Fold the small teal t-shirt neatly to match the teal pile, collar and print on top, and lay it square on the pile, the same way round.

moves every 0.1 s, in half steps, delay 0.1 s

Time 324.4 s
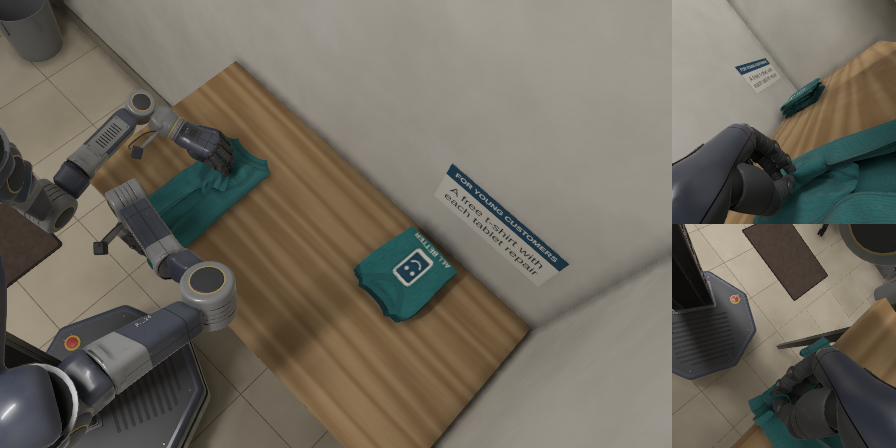C567 R426835367546585474426553541000t517547621i525557627m504554624r487550622l472552610e471752318 L463832421550584480422554531000t517453621i523441626m504446624r487449621l472447610e375806380

R494502501 L497504499
R494502501 L497504499
R496500500501500502500t501514494i496485494m500496499r500502500l500502500 L497502499502500503500t500486494i497515494m500504498r500499500l500498500
R497498499502500503500t499499500i497495497m500502500r500507500l500505500 L497498499503500505500t499501500i498506498m500498500r500494500l500495500
R497496499502500503500t498487503i498502499m500506501r500511500l500508500 L499496498502500508500t498512503i498500499m500494501r500491500l500493500
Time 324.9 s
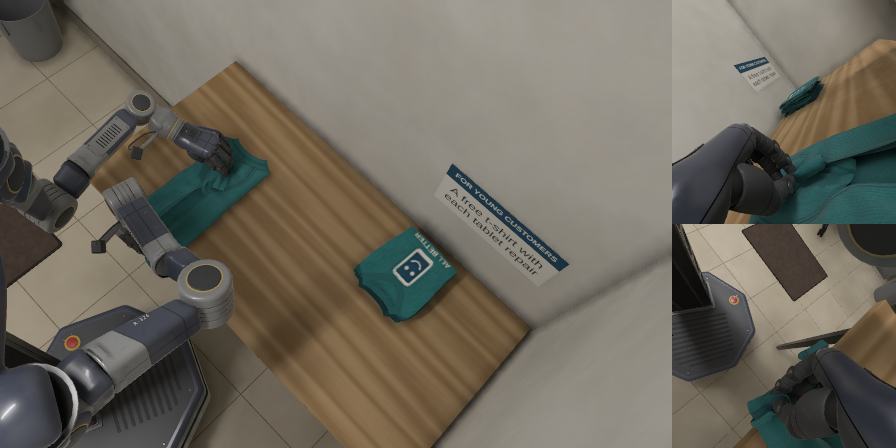C567 R425835368546585474425552541000t517547621i524558627m504554624r487550622l472553610e471752318 L462833421549585481421552532000t517453621i522441626m504446624r487448621l472446610e375806380

R495496499502500503500i497501499r500508500l500505499 L498498497502500508500t498514503i499500499m500494501l501494499
R495496499502500503500t499483503i498506499m500508501r500508500l500508500 L496496498504500507500t499517503i500495500m500492501r500493500l500494500
R496498498502500503500t500492501i499504500m500504501r500504500l500506500 L497496499504500507500t500508501i500496500m500496500l500494500
R497498499502500503500t500495500i500504500m500504500r500504500l500506500 L497496499504500507500i500496500m500497500r500496500l500494500
R497496499504500502500t500499500m500501500e503494498 L499498498504500507500l500496500
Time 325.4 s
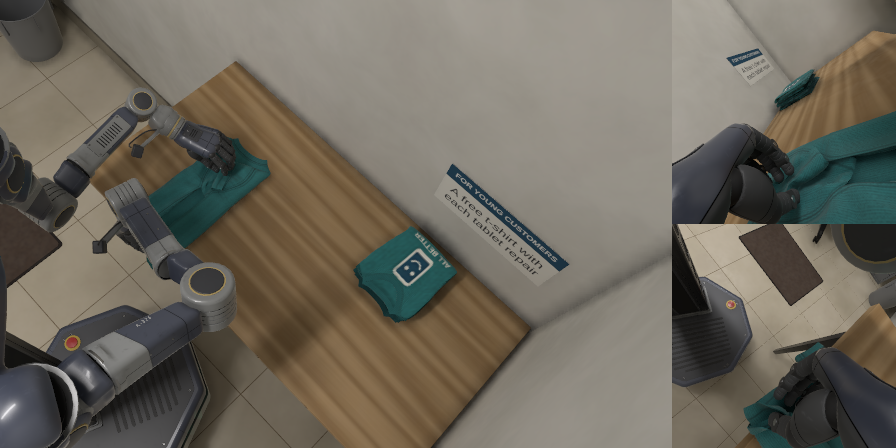C567 R424835368543587476423549542017t515530625i521562625m504563625r487563622l472564609e472753317 L462833422542589483417546533018t515470625i521438625m504437625r487437621l473436609e375806381

R496496498504500502500l500502500 L499496498502500508500
R496496498502502503500 L497496499502500508500
R491494496504504507500 L494494501505498509500
R486492492505506509500 L489490502504498511500e493500508
R485490490506506510500 L488488503504498511500e493498511
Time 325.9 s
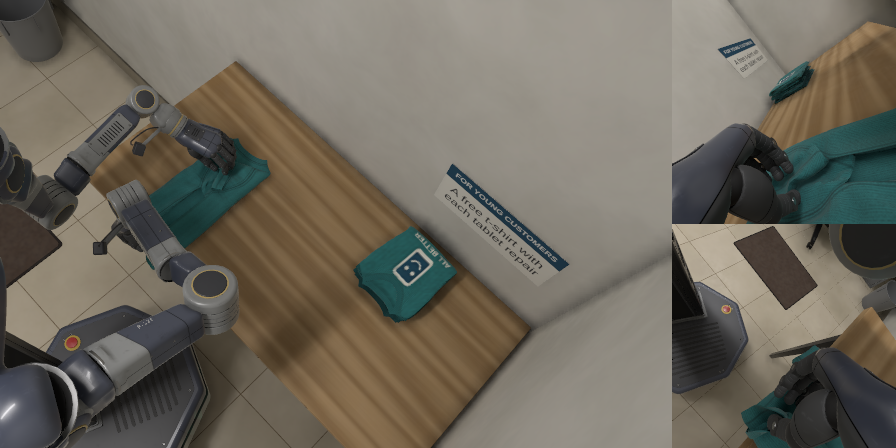C567 R422834368538590478422544545019t515529625i521563625m504564625r487564622l472566609e474753315 L461832422535593486414538533019t515470624i521436625m504437625r487436621l473434609e375806382

R483488491506508510500 L488488503504496511500
R483490491506508510500 L488490503505496513500
R487490489508508509500 L489490504505498513500
R494484490509512511500 L493486504504496511500
R503482489510516513500 L498484504504494511500
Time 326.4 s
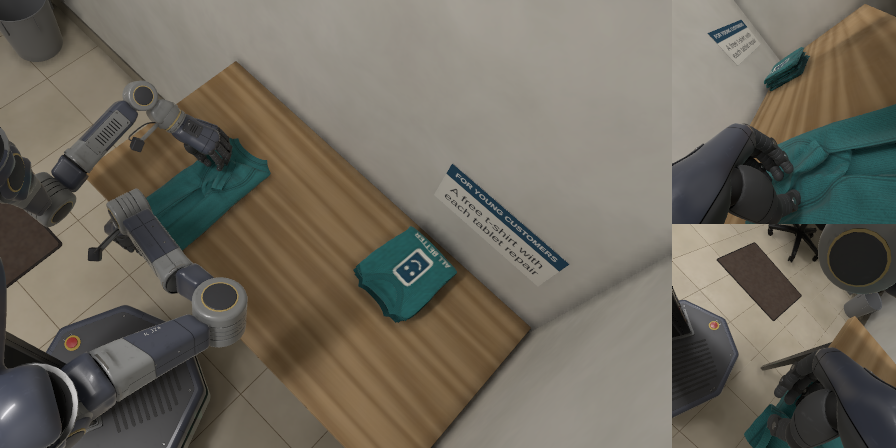C567 R418831366528594481422533553019t515529625i521563625m504564625r487564622l472566609e478754309 L457830424524597491409526532019t515470624i521436625m504437625r487436621l473434609e374805384

R506480490511516512500 L500482504504494511500
R506480490511516512500e524502458 L499482505503494510500
R506480490512516514500e523502457 L499482505503494510500
R506482490512516514500 L499482505504492511500
R507482489510518513500 L499482505504492511500
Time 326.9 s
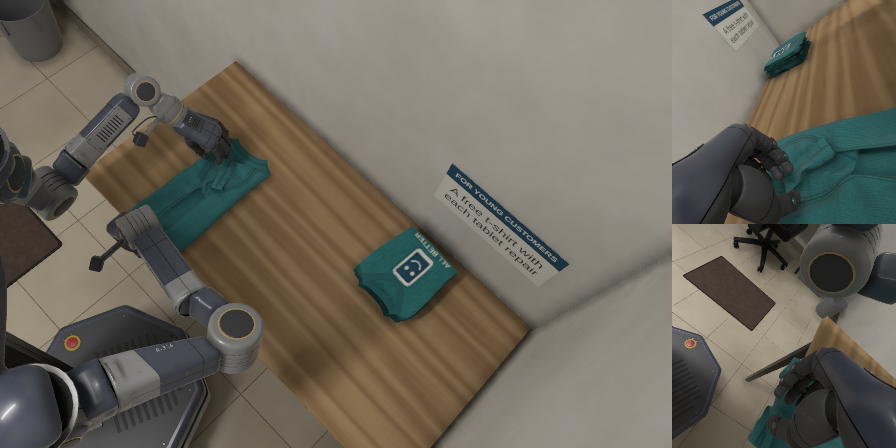C567 R420825364511599490429515569019t515529625i521563625m504564625r487564622l472566609e485756297 L457825427513599496404514526019t515470624i521436625m504437626r487436621l473434609e375804388

R507482489509516511500 L498482504503494510500
R502488492507508508500 L498490501
L499496498
hold
hold
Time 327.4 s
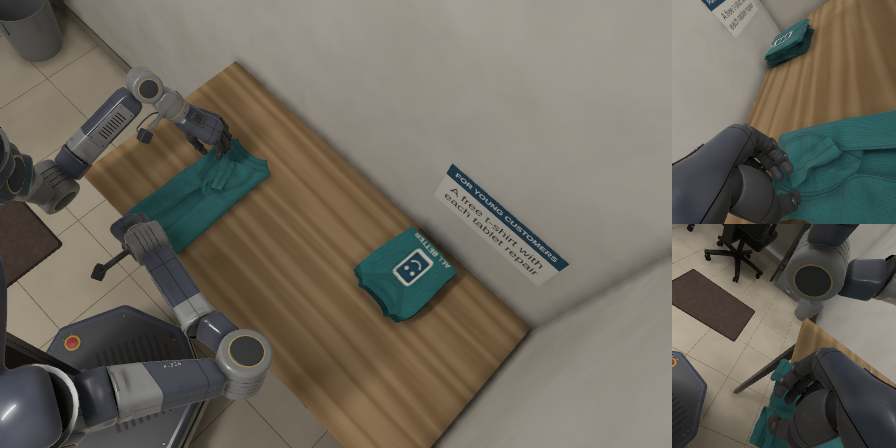C567 R420823363505600494434508575019t515529625i521563625m504564625r487564622l472566609e487757291 L456823428509600498403509524019t515470624i521436625m504437626r487436621l473434609e376803390

hold
R501500495500502500500 L501498495 B500500501
R503500494 L507498492500502500500 B500501503
R504500491500502500500 L511498487 B501502506
R506500487499504498500 L513500483500502500500 B501503508
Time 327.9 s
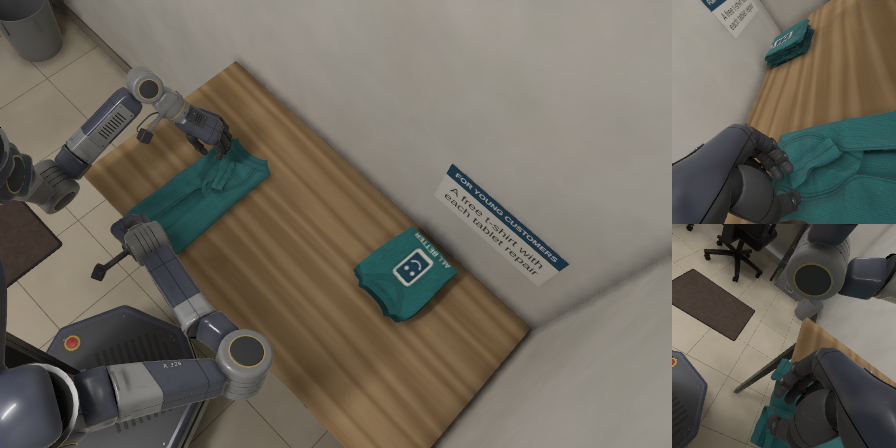C567 R420823363505600493434508575019t515529625i521563625m504564625r487564622l472566609e487757291 L457823427509600498403509524019t515470624i521436625m504437626r487436621l473434609e375803390

R510500485 L516500479500504500500 B501504509
R511498482502504499500 L521498476500506500500 B501505511
R511498480502506499500 L523498473500506500500 B501506514
R512498477500506500500 L526498469500506500500 B501506515
R514500476500506500500 L529498467502506499500 B501506517
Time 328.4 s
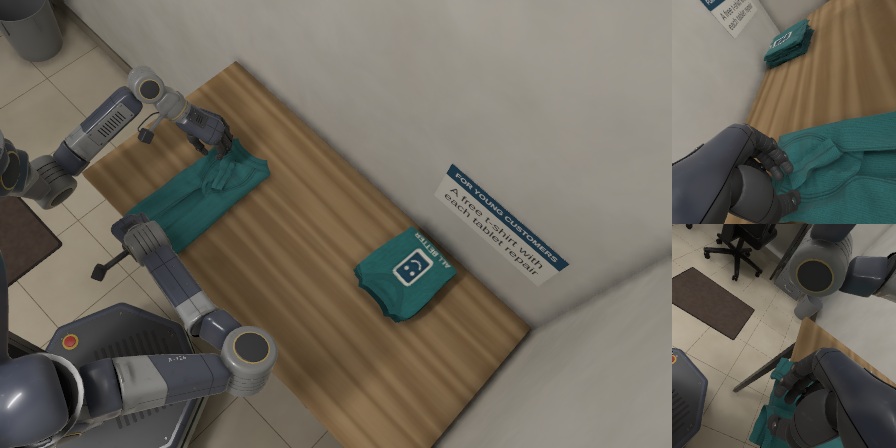C567 R421823363506600494435508575019t515529625i521563625m504564625r487564622l472566609e489757292 L457823427508600497403509524019t515470624i521436625m504437626r487436621l473434609e373803393

R516500472500508500500e510494469 L533498465502508499500 B501507518
R517500469500508500500 L535498461500508500500 B501508519
R518500471500508500500 L536498458500508500500 B501509520
R519500468500508500500 L538500457500508500500 B501509522
R520498467500510500500 L540500456500508500500 B502509523
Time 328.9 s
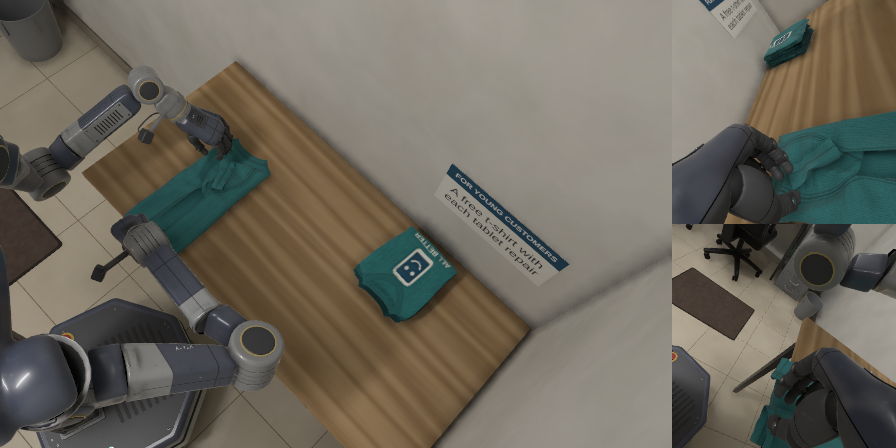C567 R421823363505600494435508575019t515529625i521563625m504564625r487564622l472566609e492757295 L457823427508600498403508524019t515470624i521436625m504437626r487436621l473434609e369802398

R520498467500510500500 L540498454500510500500 B502509523
R522500466500508500500 L542498453499510498500e515492514 B502509523
R521500465500510500500 L543498454499510498500 B501509523
R519498466499510498500 L540498454500510500500 B501509523
R518500467499508498500 L539498455502508499500 B501509523
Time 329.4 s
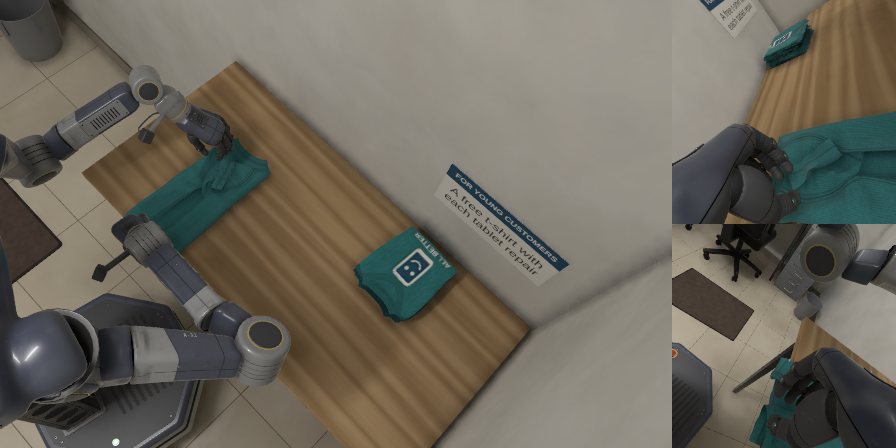C567 R421823363505600494435508576019t515529625i521563625m504564625r487564622l472566609e494757297 L457823427508600497403509525019t515470624i521436625m504437626r487436621l473434609e364800406

R519500468500508500500e507488459 L540500456502508499500 B502509523
R520500470500508500500 L540500456499508498500 B502509522
R521500472500508500500 L537498460499508498500 B501508521
R518500471500508500500 L534498462500508500500 B501508520
R515498470500508500500 L531498461500508500500 B501507518
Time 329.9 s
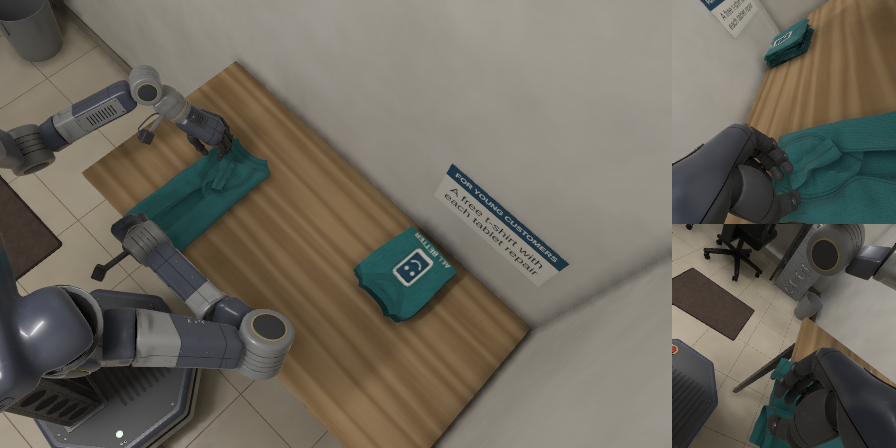C567 R421823363505600494434508575019t515529625i521563625m504564625r487564622l472566609e495755299 L457823427509600498403509524019t515470624i521436625m504437626r487436621l473434609e360799411

R516498475499508498500 L530498464500508500500 B501507517
R513500479497506499500 L529498470500506500500 B501506516
R512500481500504500500 L524498474500504500500 B501505514
R509500483500504500500 L519500477499504498500 B501505512
R507500484500504500500 L516498479501504497500 B501504510
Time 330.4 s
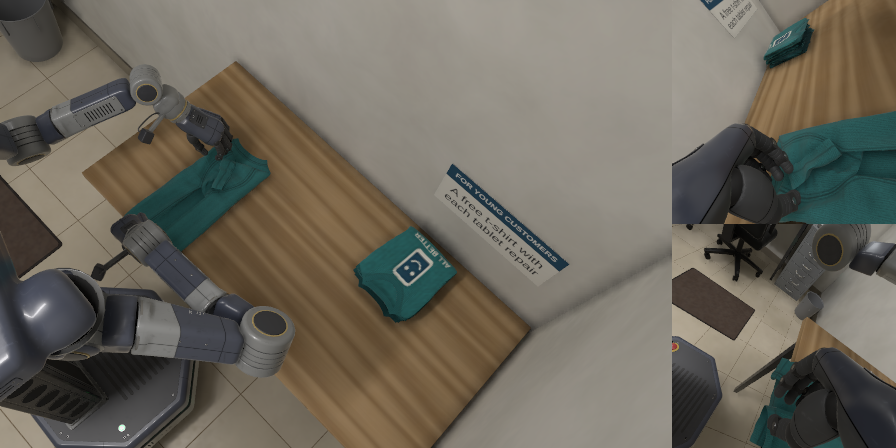C567 R421823363505600494434508575019t515529625i521563625m504564625r487564622l472566609e495754300 L457823427508600498403508524019t515470624i521436625m504437626r487436621l473434609e358797415

R505500488500504500500 L512498484502504499500 B501503508
R504498491 L509498488 B500502506
R503498494 L505500493
R500500496 B500501501
hold
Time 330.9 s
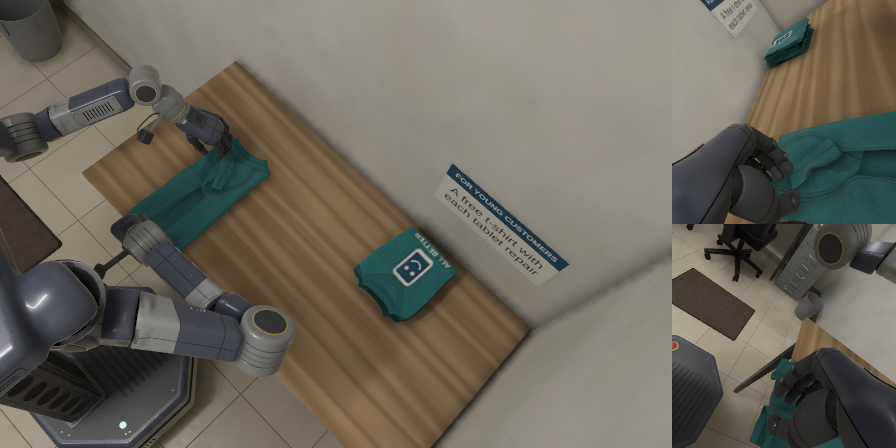C567 R421823363505600494434508575019t515529625i521563625m504564625r487564622l472566609e495753300 L457823427509600498403509524019t515470624i521436625m504437626r487436621l473434609e357797415

L499498498
hold
hold
R505496497501506502500t500499500i500502500m500502500r500502500l500502500 L496496500500494500500t500502500i500498500m500497500r500498500l500498500
R513492495499512503500 L493492504498486501500
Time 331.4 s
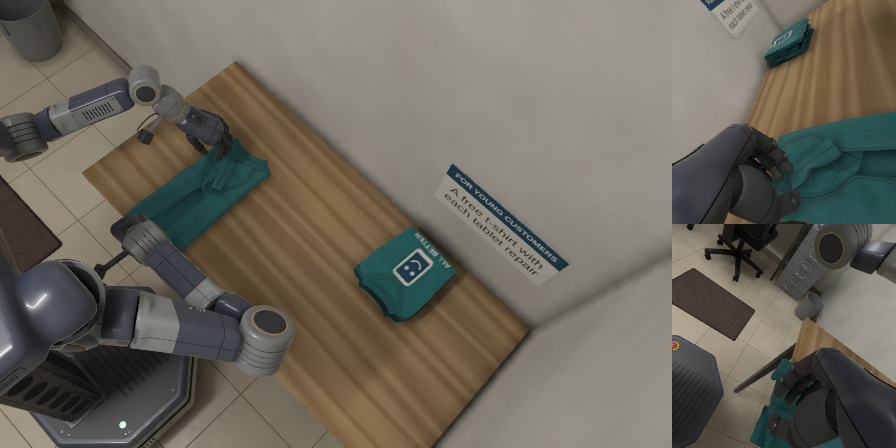C567 R421823363505600494435508575019t515529625i521563625m504564625r487564622l472566609e495753298 L457823427508600498403509523019t515470624i521436625m504437626r487436621l473434609e357797415

R516490495499514503500 L492492507498482501500
R519490496499516503500 L492492507498482501500
R520490495500516504500 L492492507498480501500
R520488495500516504500 L494492506498480501500
R521488497499518503500 L494492506498480501500
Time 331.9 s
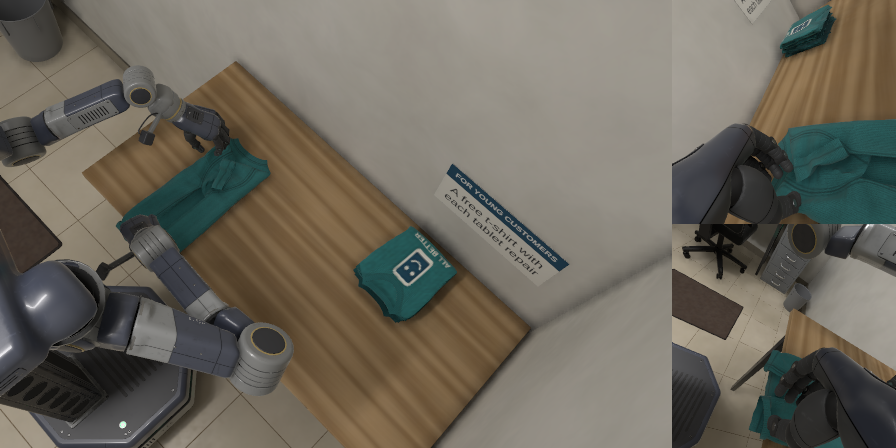C567 R426821362500600493446506584022t515529625i521565625m504565625r487566622l472568609e494751289 L455821429508600498400508506023t515472624i521434625m504434626r487434621l473432609e356799413

R522490499499520503500 L494492506498478501500
R527490498500520504500 L493494508498476501500
R528488500500520504500 L495494507498476501500
R528488500500520504500 L495494507498476501500
R530490499500520504500 L495494507498476501500
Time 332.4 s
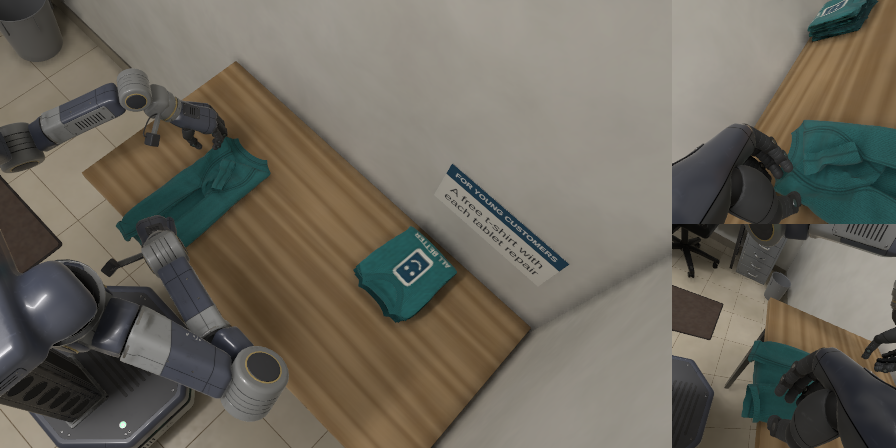C567 R434817362494600493464504593022t515529625i521565625m504565625r487566622l472568609e492749279 L454819432507600497402507481023t515472624i521434625m504434626r487434621l473432609e356800410

R532490500499522505500 L498494508498474501500
R533490502499524505500 L498496508497474502500
R534490503500524504500 L498498508497474502500
R534492503500524504500 L498498508498472501500
R537492504499524505500 L499496510498470501500
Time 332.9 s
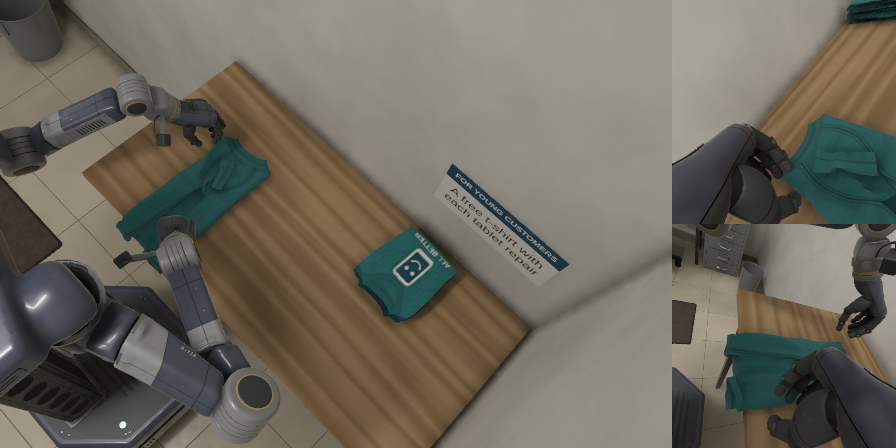C567 R443815362488599495484503599022t515529625i521565625m504565625r487566622l472568609e488747271 L454819434507600496409505459023t515472624i521434625m504434626r487434621l473432609e357801408

R537490504499524505500 L501498509498470501500
R536490507500524504500 L501500509497470502500
R539492508501526506500 L501500509497472502500
R539494508500526507500 L501500509498470501500
R539494508499526505500e496500493 L502502508498470501500
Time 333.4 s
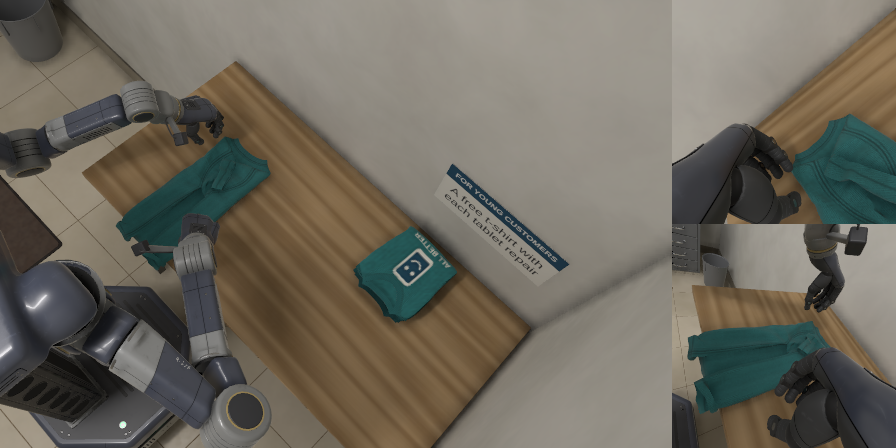C567 R454813364481598498508503600022t515529625i521565625m504565625r487566622l472568609e485747266 L454818436506600496424502435023t515472624i521434625m504434626r487434621l473432609e361800408

R537494509500526504500 L502504508497470502500
R538494510500526504500 L503504510497470502500
R538494510500526507500 L502504508497470502500
R539494512500526507500 L504504507498468501500e522490510
R538496513500526504500 L504504507498468501500
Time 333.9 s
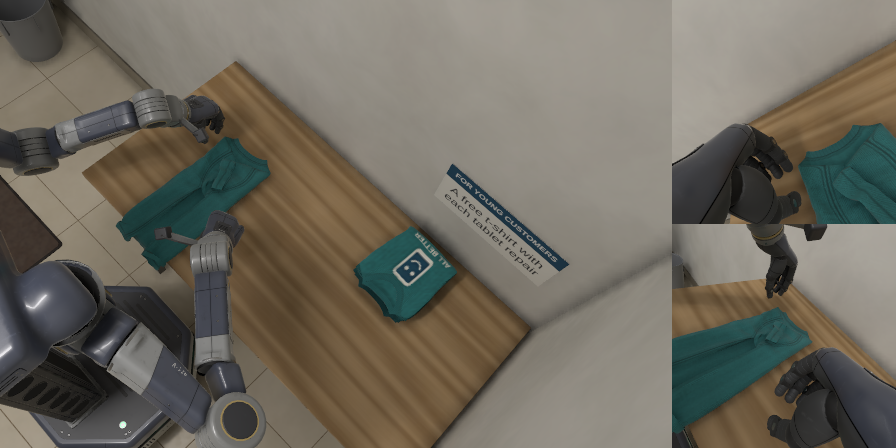C567 R465811367475597503532505595022t515529625i521565625m504565625r487566622l472568609e484749264 L456820439506600494447499415023t515472624i521434625m504434626r487434621l473432609e366798409

R535496512500526504500 L502504508497470502500
R535498512499526505500 L503506505497470502500
R536498514499526505500 L504506507498470501500
R535498512500524504500 L504508507497472502500
R533498513500524504500e505508513 L503508505497472502500
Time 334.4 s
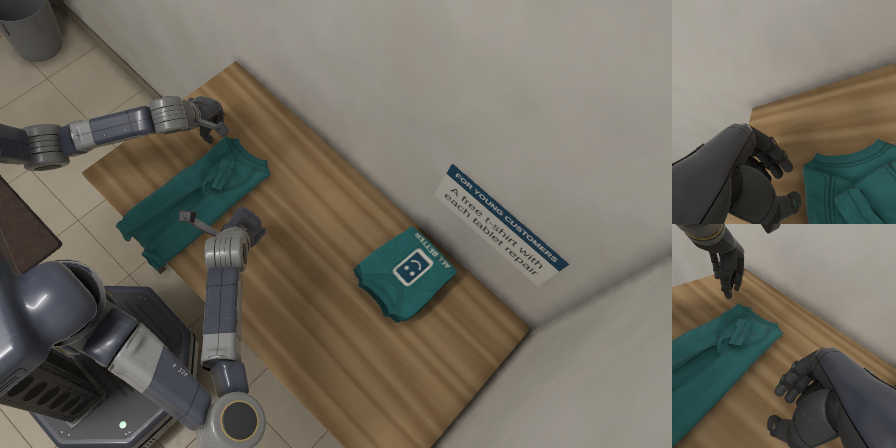C567 R475811371471595509554508584022t515529625i521565625m504565625r487566622l472568609e484754266 L457822441507600494474496404023t515472624i521434625m504434626r487434621l473432609e373796410

R531500514500524504500e507508517 L502508503498472501500
R529500514500524504500 L503508505498472501500
R527500515499524505500 L503508505497472502500
R525500516499524505500 L502508503497472502500
R524502514500522504500 L501510502498474501500
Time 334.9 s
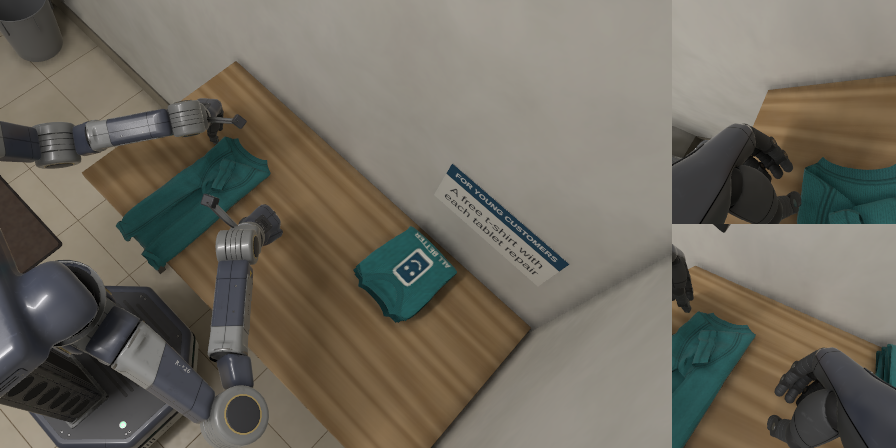C567 R484811376469594515571512569022t515529625i521565625m504565625r487566622l472568609e485757271 L459824442507599493501493400023t515472624i521434625m504434626r487434621l473432609e380792410

R524502514500522504500 L502508503498474501500
R520500514500522504500 L501508502498476501500
R519500512499520503500 L499508503498476501500
R517502513499518503500e508504521 L499508503497478499500
R517504513500518504500e508504521 L499506503497478499500
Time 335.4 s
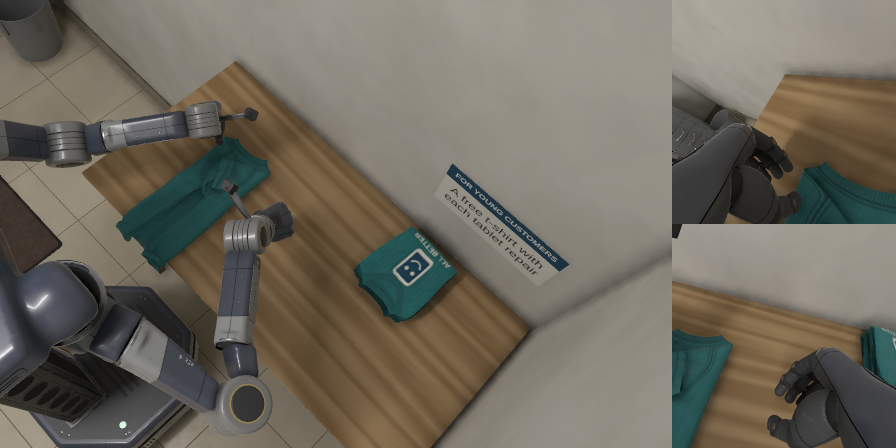C567 R491812380469592522583516553022t515529625i521565625m504565625r487566622l472568609e486760275 L460827443508599493525491404023t515472624i521434625m504434626r487434621l473432609e386789409

R514502513500518504500 L498508501497478502500
R513502511499518503500 L499508498497480502500
R510502510499516503500 L500506500498482501500
R510502510499516503500 L498506501498482501500
R509500511499516503500 L497506502500482500500
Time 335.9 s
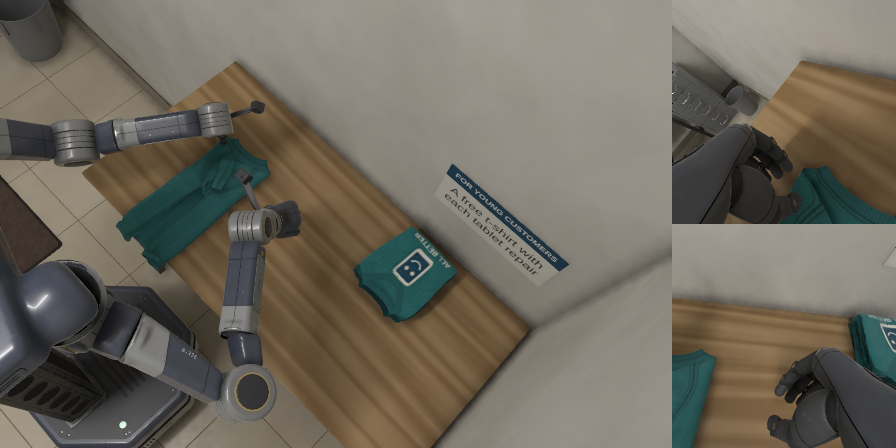C567 R495813383469591526590520538022t515529625i521565625m504565625r487566622l472568609e488762280 L460829443508599491543489410023t515472624i521434625m504434626r487434621l473432609e391786408

R508502509499514503500 L497506499500484500500
L497502499
hold
R497498499
hold
hold
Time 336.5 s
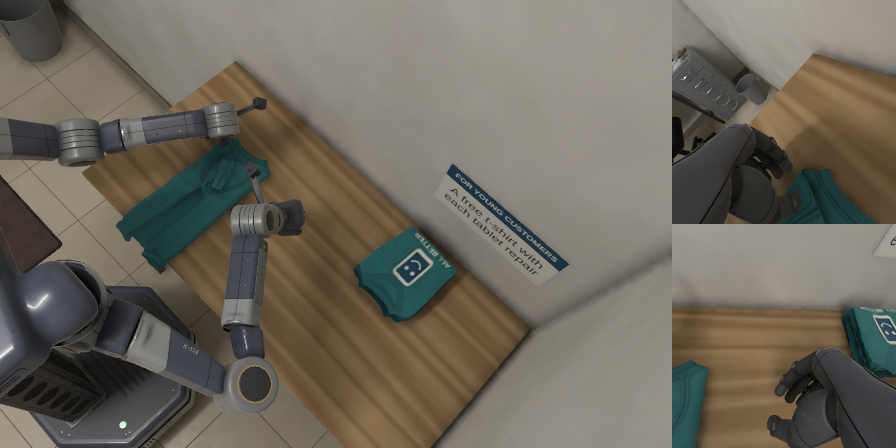C567 R497813385470591529593521531022t515529625i521565625m504565625r487566622l472568609e488763282 L460830443509599492551489415023t515472624i521434625m504434626r487434621l473432609e393785407

hold
R497498502 L497500502
L495500503
R496498500
R496498500
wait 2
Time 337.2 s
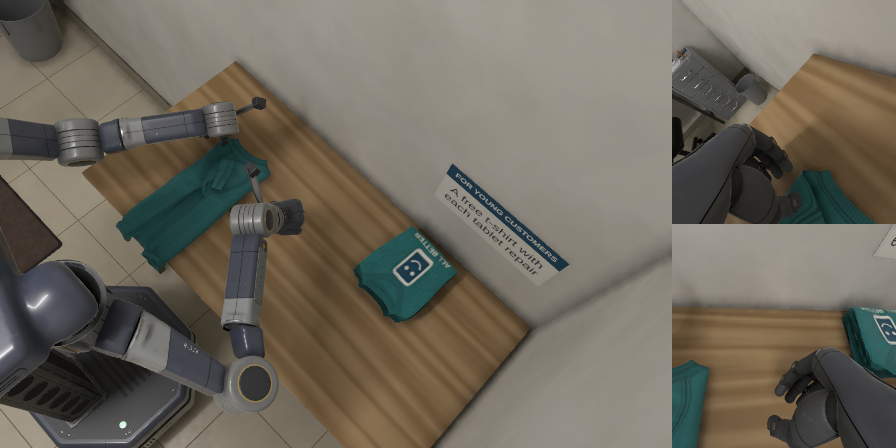C567 R497813385470591529593521531022t515529625i521565625m504565625r487566622l472568609e488763283 L460831444509599492551489415023t515472624i521434625m504434626r487434621l473432609e393785408

L497504499
L498510501
L498512501
L497512499
L497512499
L497512499
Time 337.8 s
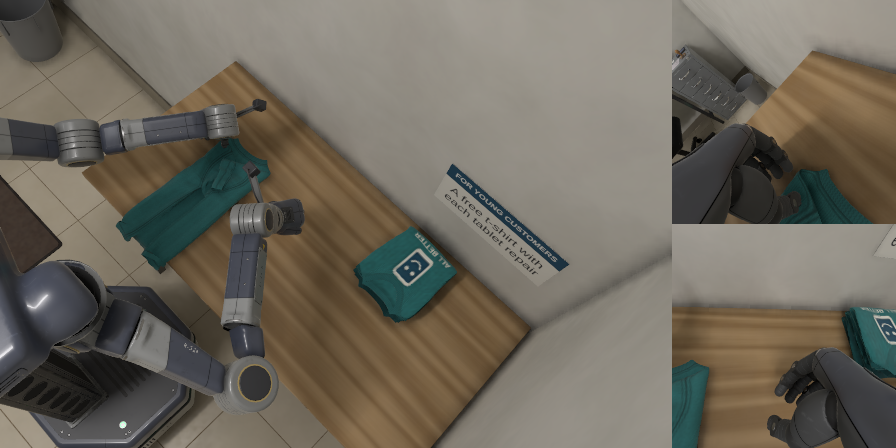C567 R497813385470591529593521531022t515529625i521565625m504565625r487566622l472568609e488763283 L460834444509599492551489415023t515472624i521434625m504434626r487434621l473432609e393785407

L497512499
L497512499
hold
hold
Lt500499500m500501500r500502500l500502500
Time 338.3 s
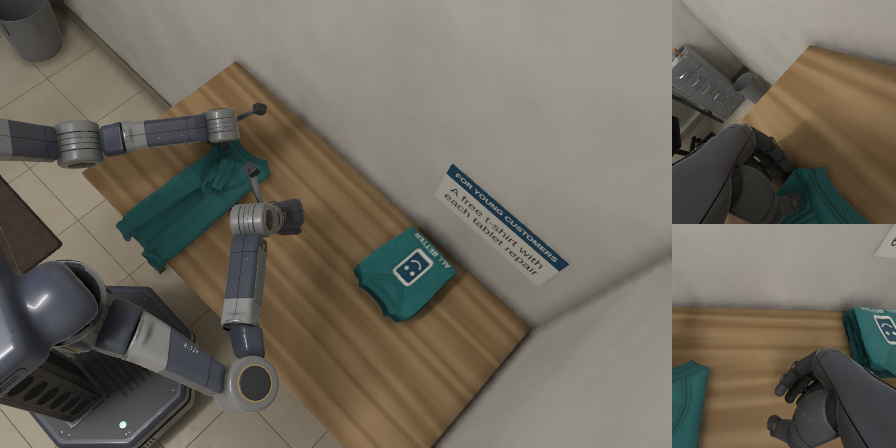C567 R497813385470591529593521531022t515529625i521565625m504565625r487566622l472568609e488763283 L460837444509599492551489415023t515472624i521434625m504434626r487434621l473432609e393785407

Lt500494499i500502500m500502500r500505500l500505500
Lt500497500m500504500r500503500l500503500
Lt500494498i500503499m500502499r500504500l500504500
Lt501485495i500508498m500504498r500503500l500503500
Lt500498500i500501500m500501500r500503500l500503500
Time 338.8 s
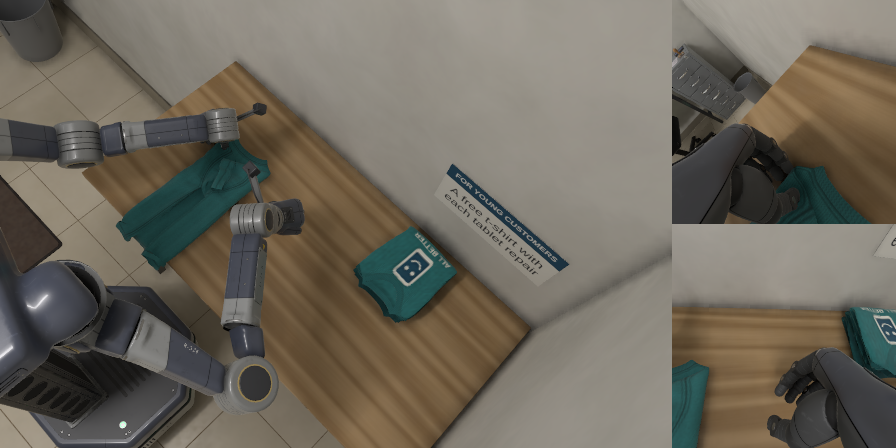C567 R497813385470591529593521531022t515529625i521565625m504565625r487566622l472568609e488763283 L460837444509599492551489415011t515464623i521438624m504437625r487439621l472437609e393785407

Lt501495499i500503500m500503500r500502500l500502500
Lt501491497i500505498m500504499r500502500l500502500
Lt502485494i500508497m501506498r500502500l500502500
Lt501489496i500506498r500502500l500502500
Lt501489496i499507498
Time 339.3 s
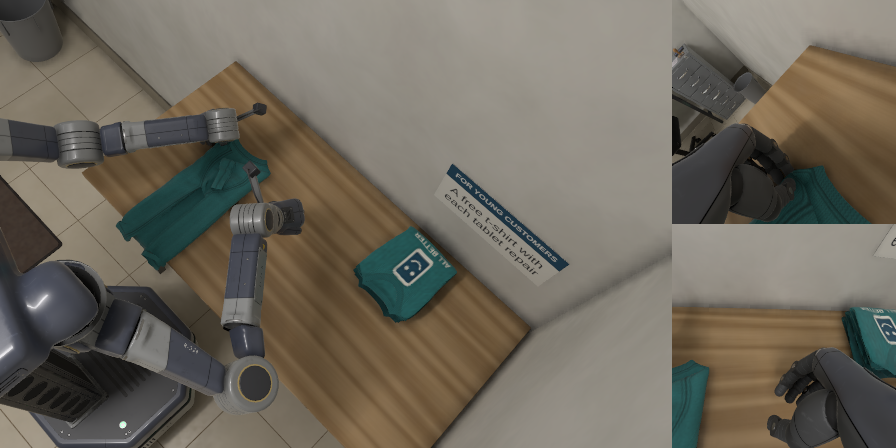C567 R497813385470591529593521531022t515529625i521565625m504565625r487566622l472568609e488763283 L460837444509599492551489415000t516457621i521441624m505442624r487443621l472441609e393785407

Lt502483492i499511496m500505498r500502500l500501500
Lt502482491i499512496l500501500
Lt502481491i500513496m500506498l500502500
Lr500501500
Lt502480490i500514495m500506498r500501500
Lt502479490i499515494m500507498r500502500l500502500
hold
Lr500502500
Lt502478489i499516494m501507497l501501500
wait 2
Lr500501500l500501500
hold
Li499517494
hold
